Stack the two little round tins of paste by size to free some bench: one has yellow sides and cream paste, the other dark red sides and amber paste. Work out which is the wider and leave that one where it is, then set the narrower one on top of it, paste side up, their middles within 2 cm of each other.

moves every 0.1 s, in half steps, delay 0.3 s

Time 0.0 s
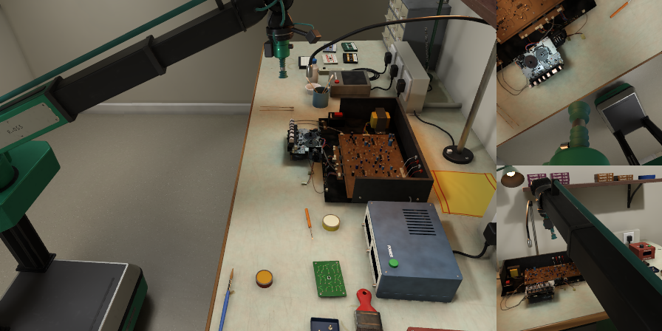C538 R517605473505599487460490409040e491566477

hold
R497504480502506494500
R493512452505516484500
R487520423508522477500
R483528403510522475500
R482532393508524475500
R482534391508524475500
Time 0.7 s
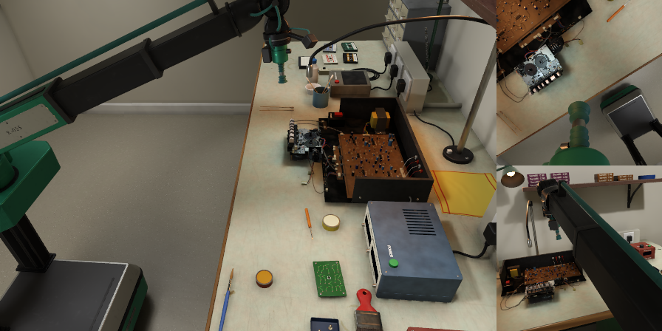C538 R516606468510599488455494411040e488567472

R483534395508522475500
R482538391506522475500
R483538395506522477500
R483540395506524477500
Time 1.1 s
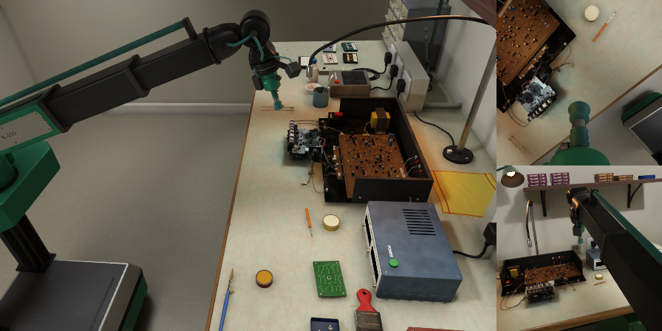C538 R512614444528596492439511421040e476575452

R485544397507524479500
R485546399505522484500
R483550399505522488500
R483554399505524490500
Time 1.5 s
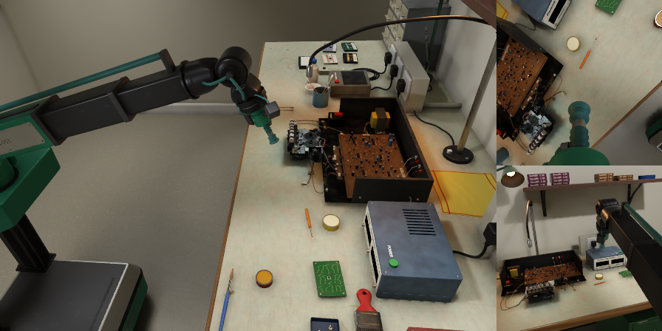C538 R507622421542590490430526434040e465585432

R485558403506524494500
R486562409506524498500
R486568411506524502500
R486572417508522503500
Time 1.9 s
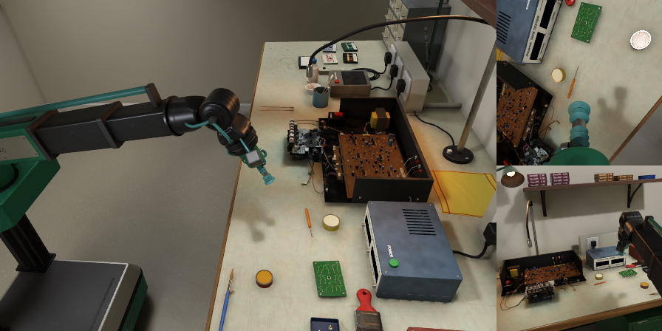C538 R504634399549586486422535448040e457596415

R489578425511522507500
R489580435511524509500
R492574448513524513500
R494558466513522515500
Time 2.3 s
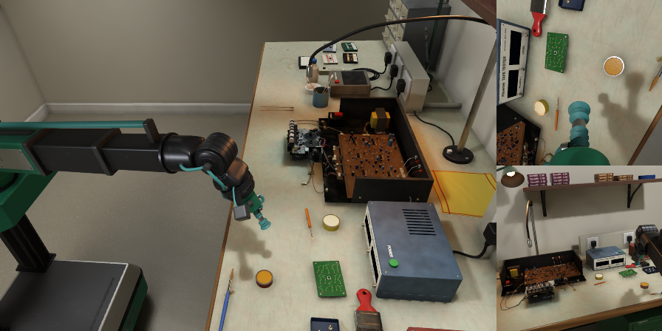C538 R500649381545588483414537464040e456609400

R497538482511518511500
hold
hold
hold
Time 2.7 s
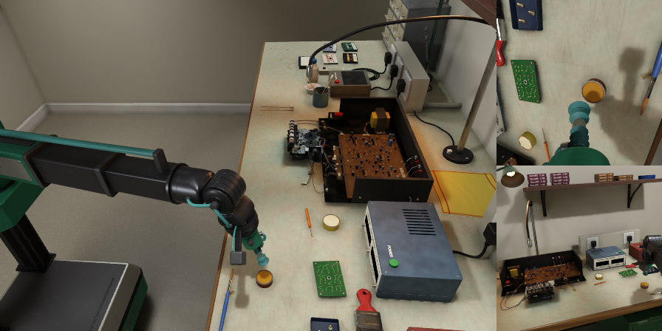C538 R499663371534593485407531482040e459620389

R500500500
R500504500500500504500
R500520504507500516500
R500538506512500527500
R500544504514500535500
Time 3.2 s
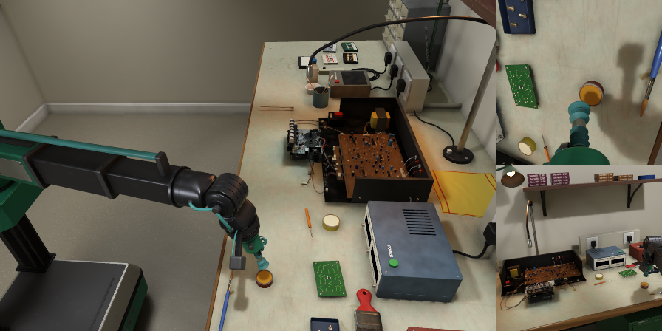C538 R499664371533593486406530485040e460621388

R500538502514500535500
R500530500512500529500
R500526500510500521460
R498518500505500512500
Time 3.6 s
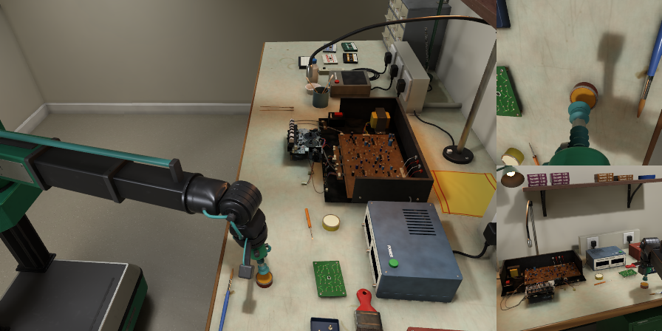C538 R499670372516598493402515486040e468625385

R500512500
hold
hold
R500500500
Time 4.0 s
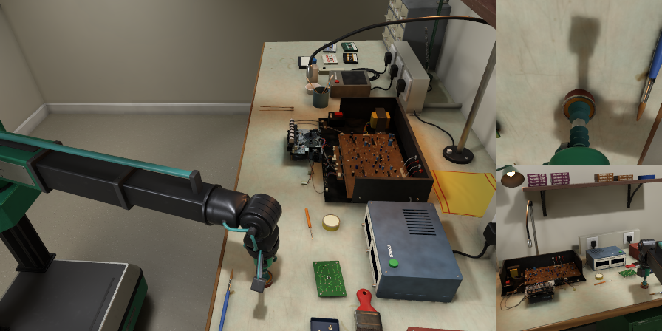C538 R499676372500600500401500487040e476629382

R500488500
R502472502
R504456504
R506450506
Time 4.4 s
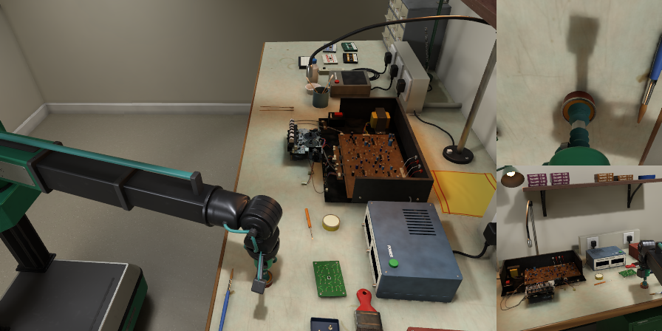C538 R499677372500600500401500487000e476630382

R511454509
R513460513
R509478509
hold
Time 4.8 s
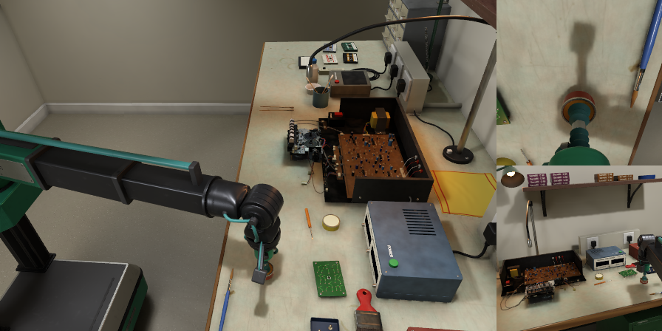C538 R499669372500600500401500487000e477622382

hold
R519486517
R539474535
R558470554
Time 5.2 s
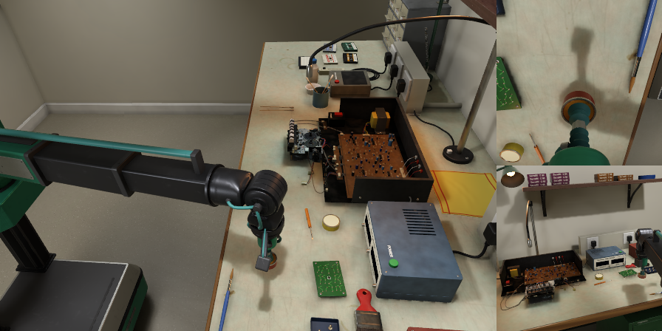C538 R501663374500600500401500487000e478618384

R571474563502500498500
R579480571
R579486573
R579494573
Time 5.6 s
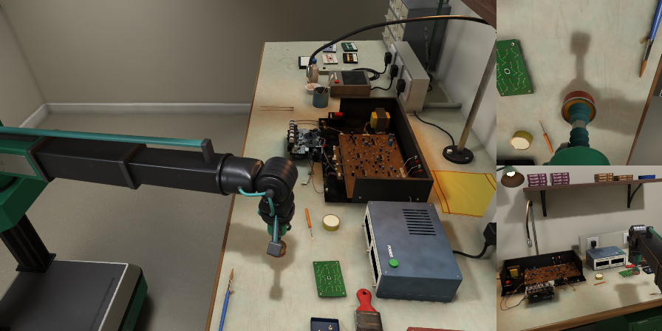C538 R508659381500600500401500487000e485614389

R579500573
R575506569
R567510564
R552514549
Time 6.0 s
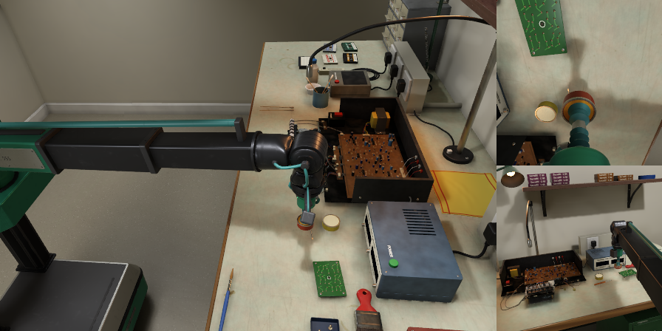C538 R525656396501600500401501487000e501611402

R538516533
R521512519
hold
hold
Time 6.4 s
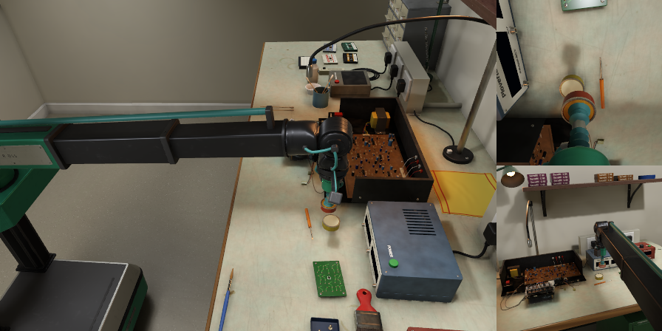C538 R540658409501600500401501487000e515612414

hold
R498518498
R498538498
R500546498
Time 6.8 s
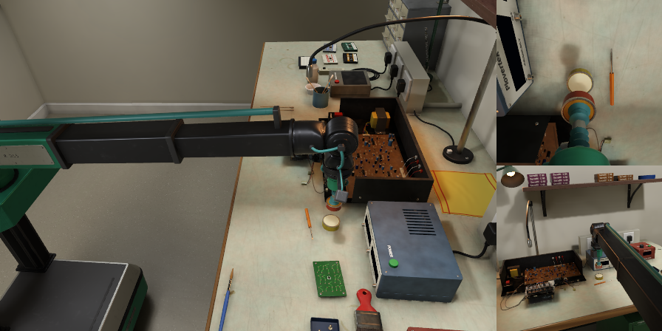C538 R543660411501600501401501487000e518614416

R500542498498500502500
R500534498
R500526500
R500518500
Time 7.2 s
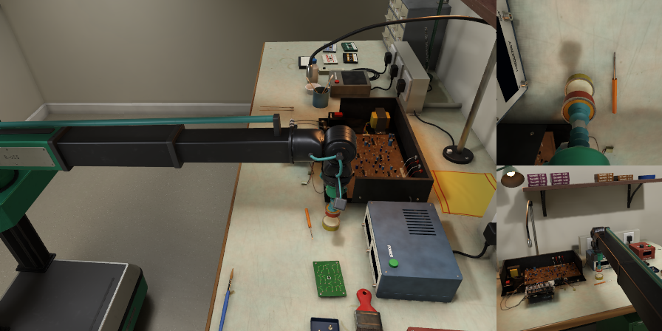C538 R542665411501600501401501487000e518620416

R500512500
hold
hold
hold
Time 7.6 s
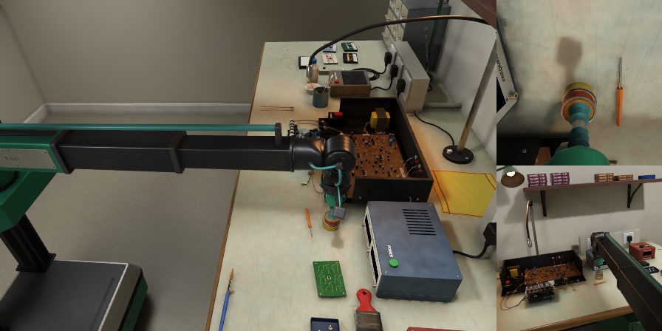C538 R542671411500600500401500487000e518625416

R500500500500500500530
hold
hold
hold
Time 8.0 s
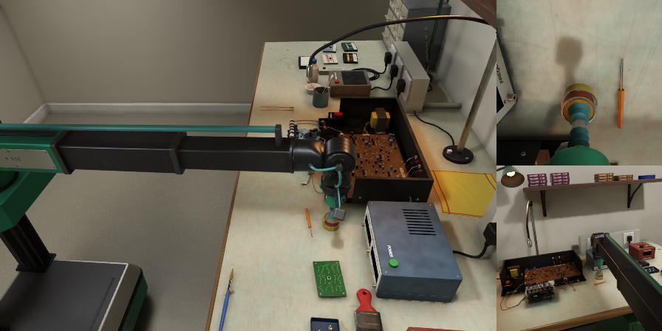C538 R542673411500600500401500487000e518626416

hold
hold
hold
R500496500
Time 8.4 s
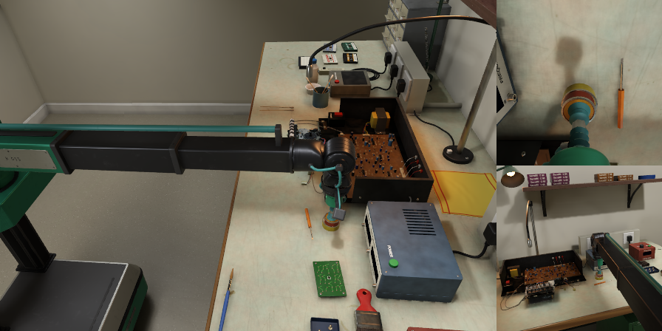C538 R542672411500600500401500487040e518626416

R498482500500500496500
R494460500499500492500
R486442503499500484500
R478432506496500472500
R466434506494500466500
R454440507494500466500
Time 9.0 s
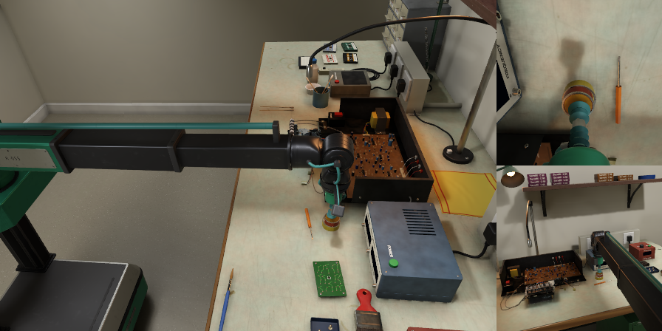C538 R542668411503600499401503487040e516622416

R449446510493500464500
R441452510493500464500
R439458510494500466500
R443468510494500470500
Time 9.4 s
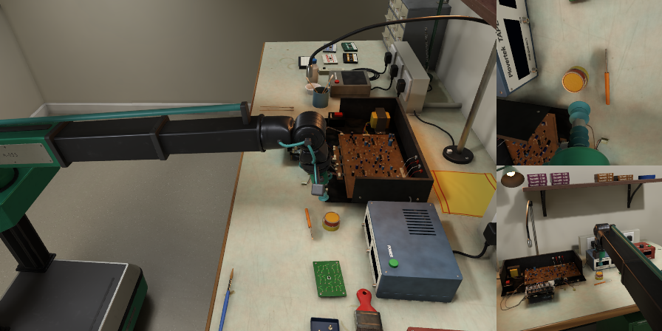C538 R535654412525597496404524486040e499611419

R460480507497500480500
R480490503
hold
hold
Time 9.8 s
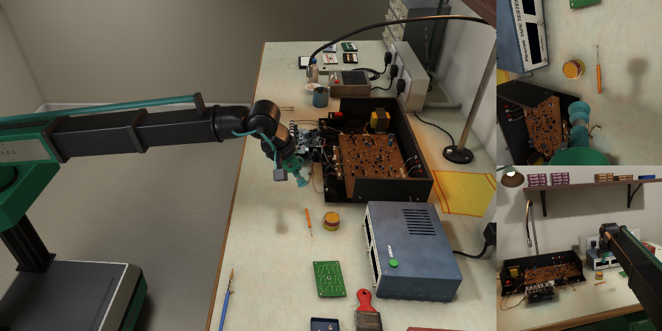C538 R523645415547588491412546485040e476607424

hold
hold
hold
hold
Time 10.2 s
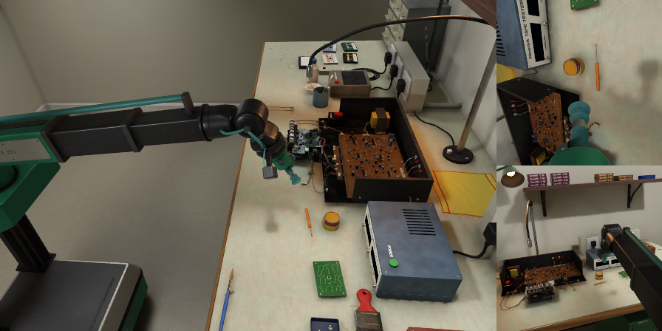C538 R520644415551586490414549484040e472607424

hold
hold
hold
hold
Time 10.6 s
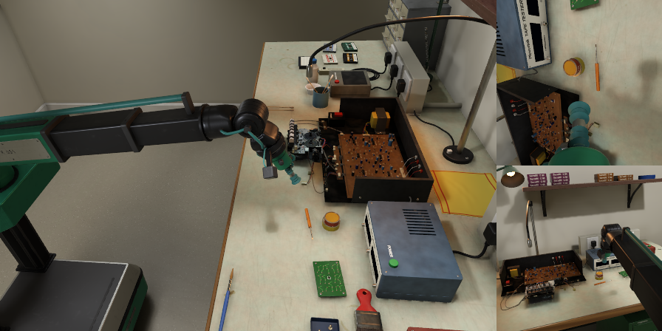C538 R520644415551586490414549484040e472607424

hold
hold
hold
hold
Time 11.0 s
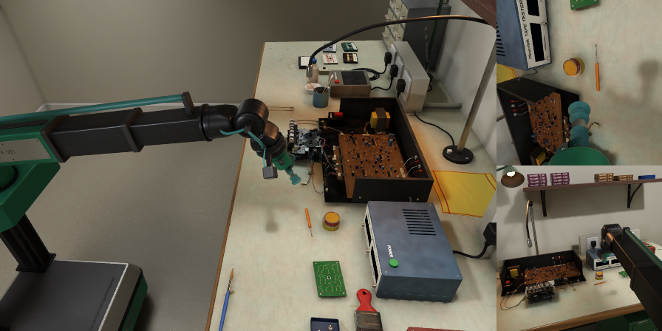C538 R520644415551586490414549484040e472607424

done
